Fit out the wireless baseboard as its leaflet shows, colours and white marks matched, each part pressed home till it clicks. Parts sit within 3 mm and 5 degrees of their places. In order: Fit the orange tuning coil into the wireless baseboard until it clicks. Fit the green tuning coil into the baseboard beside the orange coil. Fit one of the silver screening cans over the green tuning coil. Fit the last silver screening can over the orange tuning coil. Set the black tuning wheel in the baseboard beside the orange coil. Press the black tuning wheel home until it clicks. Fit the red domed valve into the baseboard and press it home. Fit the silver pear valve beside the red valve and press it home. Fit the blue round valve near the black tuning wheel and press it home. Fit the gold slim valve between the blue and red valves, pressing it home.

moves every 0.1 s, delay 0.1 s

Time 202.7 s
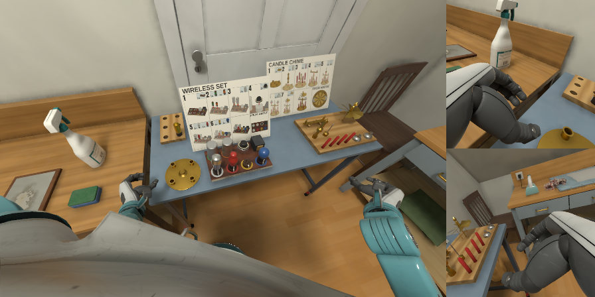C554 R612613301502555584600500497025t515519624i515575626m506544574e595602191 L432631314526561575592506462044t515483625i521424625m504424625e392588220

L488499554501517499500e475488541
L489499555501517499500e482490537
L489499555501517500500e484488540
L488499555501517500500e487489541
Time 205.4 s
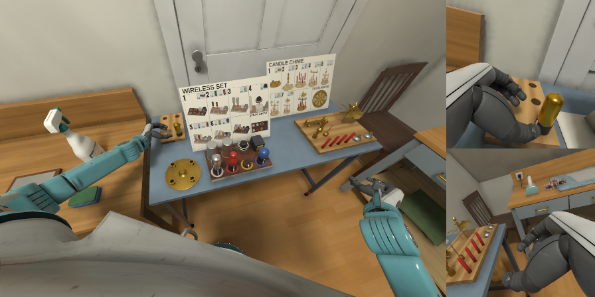C554 R612614301502555584600500497025t515519624i515575626m506544574e595602191 L434641378565557550556507418044t515483625i521424625m504424625e396591272

L517514512
L514513511
L512511509
L507506505
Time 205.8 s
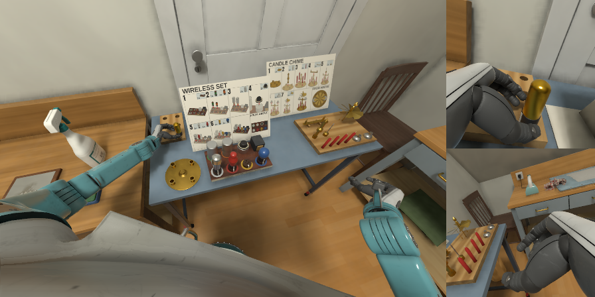C554 R612614301502555584600500497025t515519624i515575626m506544574e595602191 L441647383565557550556507418044t515483625i521424625m504424625e404595276

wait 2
L500500500
hold
Lt500493499i500505500m500505500
Lt500488499i500511500m500511500
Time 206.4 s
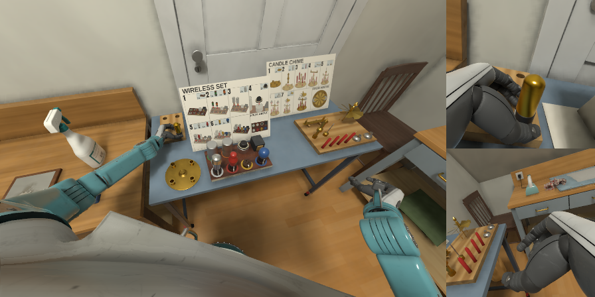C554 R612614301502555584600500497025t515519624i515575626m506544574e595602191 L442648384565557550556507418043t515483625i521424625m504424625e405596276

Lt500488500i500511500m500511500
Lt500490500i500510500m500510500
Lt500497499i500501499m500499499
Lt501488496i500505498m500501498
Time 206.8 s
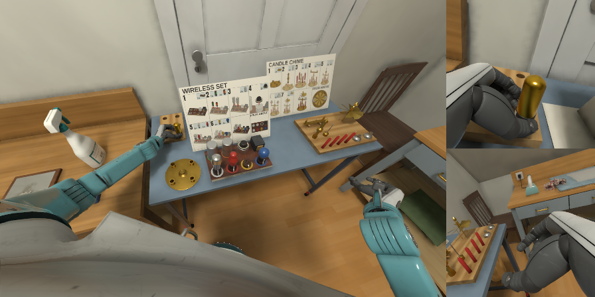C554 R612614301502555584600500497025t515519624i515575626m506544574e595602191 L442647384565557550557507418027t515475625i521433626m504433626e405596276

Lt502480493i500510496m500504497
Li500512496
Lt501480494i499515496m500509498
Lt501481494
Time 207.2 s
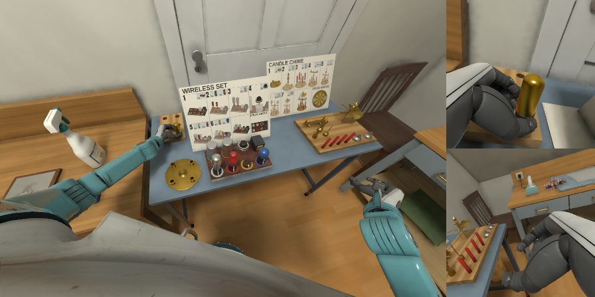C554 R612614301502555584600500497025t515519624i515575626m506544574e595602191 L442648384565557550557507418025t516472624i521432625m504432625e405596276

hold
hold
hold
hold
L499495499
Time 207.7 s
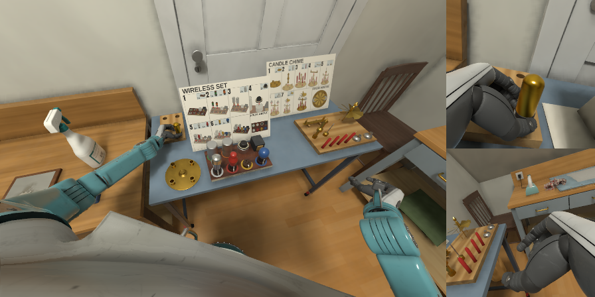C554 R612614301502555584600500497025t515519624i515575626m506544574e595602191 L442648384565557550557507418025t515473624i521433625m504433625e405596276

L499488499
L498482500e484486503
L499480498e482484503
L499479490500497499500
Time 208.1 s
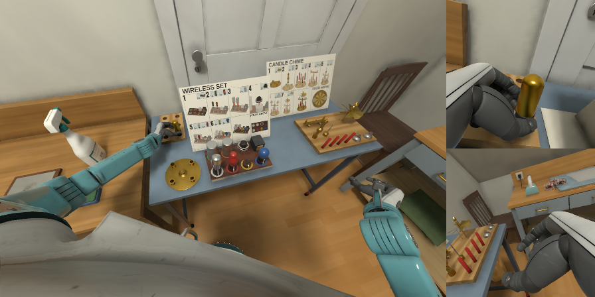C554 R612614301502555584600500497025t515519624i515575626m506544574e595602191 L442641383565558550557508418025t515473624i521433625m504433625e399591277

L499480478499493499500
L497485463499488500500
L496489452500484501500e488506460
L495492446500482500500e493509457
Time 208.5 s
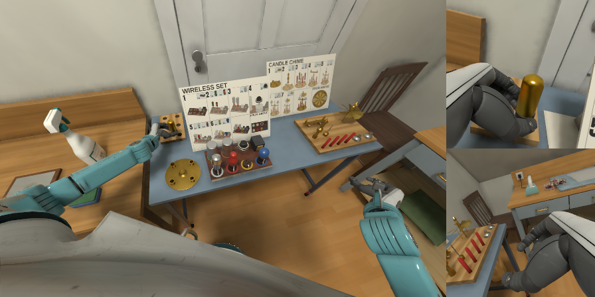C554 R612613301502555584600500497025t515519624i515575626m506544574e595602191 L440635370556558559569507428025t515473624i521433625m504433625e393591265

L495492446501482500500e498510457
L495493447500482500500e503511458
L495492448500481500500e508511460
L494493450500481500500e512511462
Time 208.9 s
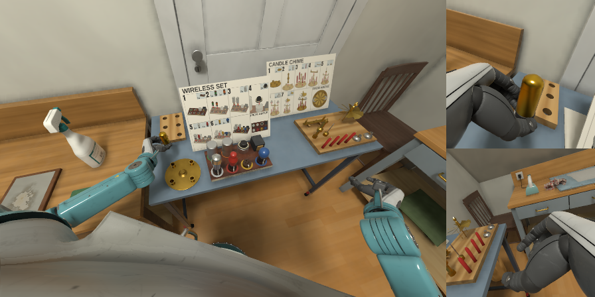C554 R612613301502555584600500497025t515519624i515575626m506544574e595602191 L438631348539558572585507448025t515473624i521433625m504433625e393594248

L493495453500481501500e515511464
L493496456500481501500e518511467
L492496459500481500500e519510469
L491498462500481500500e521510472
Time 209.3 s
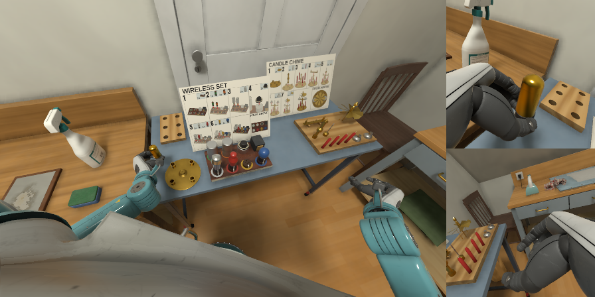C554 R612614301502555584600500497025t515519624i515575626m506544574e595602191 L434629329518558579596507473025t515473624i521433625m504433625e399598234

L491499465500481501500e522509475
L490499468500481501500e522508478
L489500470500481500500e522507481
L489501473499481500500e525508480
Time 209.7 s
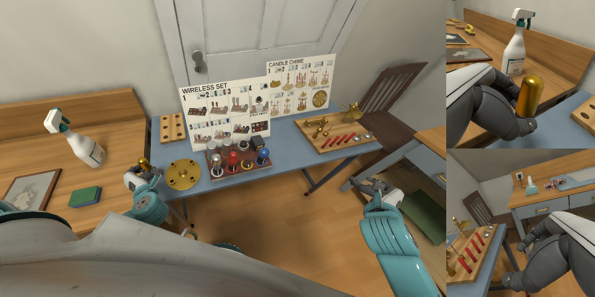C554 R612614301502555584600500497025t515519624i515575626m506544574e595602191 L429628316496558581600507500025t515473624i521433625m504433625e408601224

L489500475499482500500e533508475
L488500476500482500500e537506474
L489500476500483501500
L491500481500486501500
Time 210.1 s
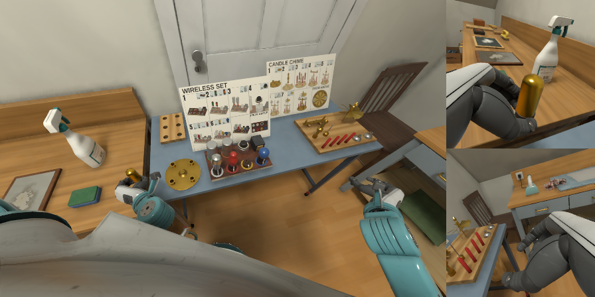C554 R612613301502555584600500497025t515519624i515575626m506544574e595602191 L423628305476559577597507525025t515473624i521433625m504433625e420603214

L493501487500490500500
L496501493500494500500
hold
hold
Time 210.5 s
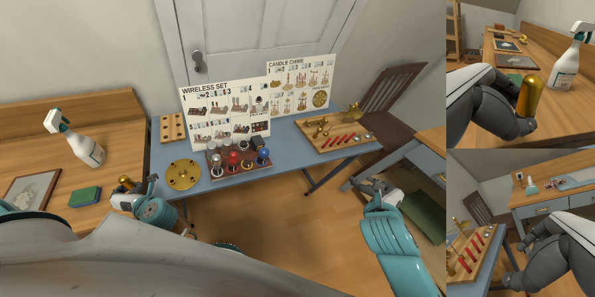C554 R612613301502555584600500497025t515519624i515575626m506544574e595602191 L421628301468559574594508534025t515473624i521433625m504433625e424604213

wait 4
L499500501
hold
hold
hold
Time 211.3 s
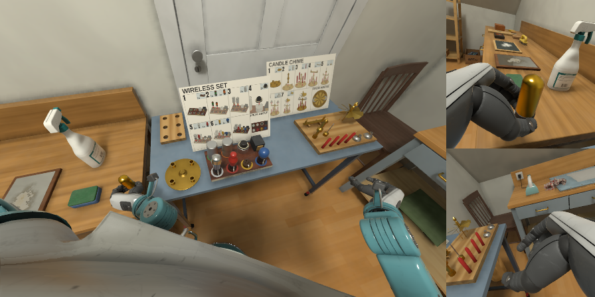C554 R612613301502555584600500497025t515519624i515575626m506544574e595602191 L421628301468559574594508534025t515473624i521433625m504433625e424604213

B501498500
B503493500
L501499500 B506485500
B509477500
Lt500480494m501508497 B512470500
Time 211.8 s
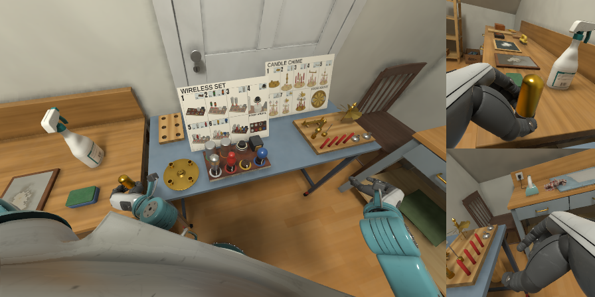C554 R613613301502555584600500497025t515519624i515575626m506544574e597602191 L421628301468559574594507534025t515473624i521433625m504433625e426604213

B514464499
B517458499
B519452500
B521447500
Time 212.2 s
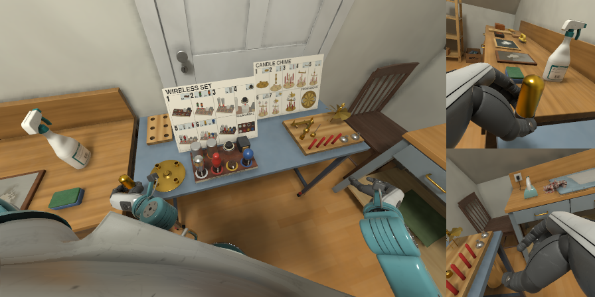C554 R612613301502555584600500497025t515519624i515575626m506544574e599602191 L421628301468559574594507534025t514473624i521433625m504433625e427604213

B523443500
B524440499
B525438499
B525436499
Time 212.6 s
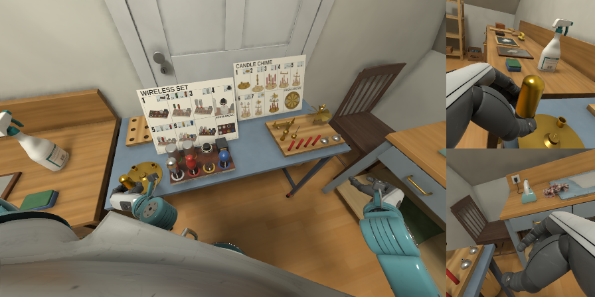C554 R612613301502555584600500497025t515519624i515575626m506544574e599602191 L421628301468559574594508534025t514473624i521433625m504433625e428604213

B526435500
B526435500
B525437499
B524439499
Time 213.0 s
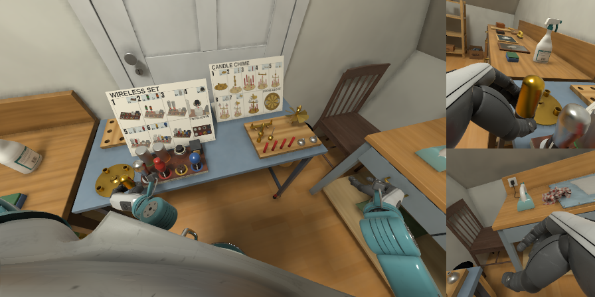C554 R612613301502555584600500497025t515519624i515575626m506544574e599602191 L421628301468559574594508534025t514473624i521433625m504433625e427604213

B523442500
B522446500
Lt502480494i500513496 B520451499
B518456499
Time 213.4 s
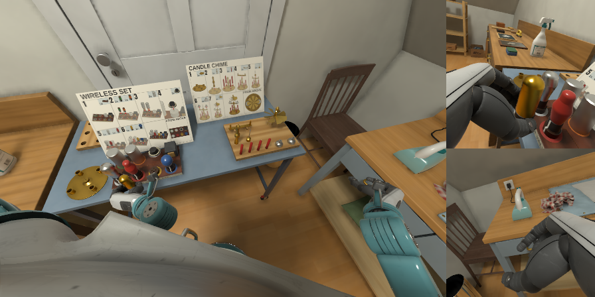C554 R612614301502555584600500497025t515519624i515575626m506544574e598602191 L421628301468559574594508534025t514473624i521433625m504433625e426604213

B515462500
B512468500
B510475500
B507483500
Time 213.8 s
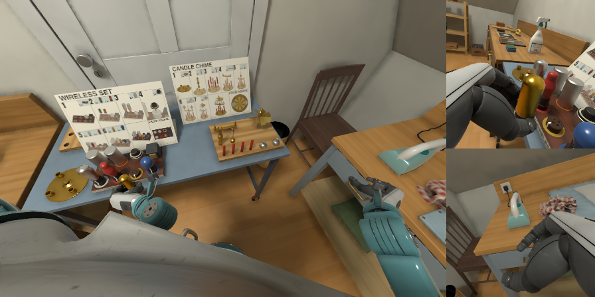C554 R612614301502555584600500497025t515519624i515575626m506544574e596602191 L421628301468559574594508534025t515473624i521433625m505433625e425604213

B504490500
hold
hold
hold
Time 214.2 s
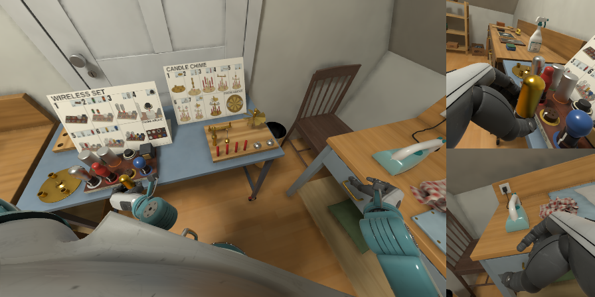C554 R612613301502555584600500497025t515519624i515575626m506544574e595602191 L421628301468559574594508534025t515473624i521433625m505433625e424604213

Lt503480494
hold
hold
hold
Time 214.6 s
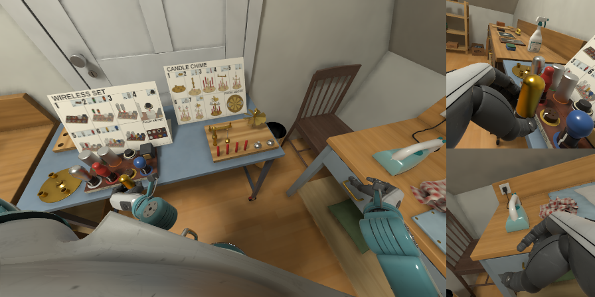C554 R612613301502555584600500497025t515519624i515575626m506544574e595602191 L421628301468559574594508534025t516473624i521433625m505433625e424604213

L492494509
L482489519
L473487529
L468490534500499500500
